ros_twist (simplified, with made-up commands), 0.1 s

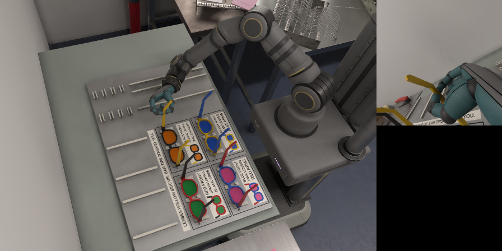R 487 -125 121, 9 99 -6, 100 -9 2, 0, tips 16 30 90, 16 46 92, 5 37 56. Base. Camera 715 460 1088, -25 -46 -85, -93 35 9

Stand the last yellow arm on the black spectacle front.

twist: {linear: {x: -0.002, y: -0.001, z: -0.016}, angular: {x: 0.00, y: 0.00, z: 0.00}}
gripper: {position: 0.000}
thumb: {thumb_x: 0.000, thumb_y: 0.000, thumb_z: 0.000}
index: {index_x: 0.000, index_y: 0.000, index_z: 0.000}
middle: {middle_x: 0.000, middle_y: 0.000, middle_z: 0.000}
cmd_vel: {linear: {x: 0.000, y: 0.000}, angular: {z: 0.00}}
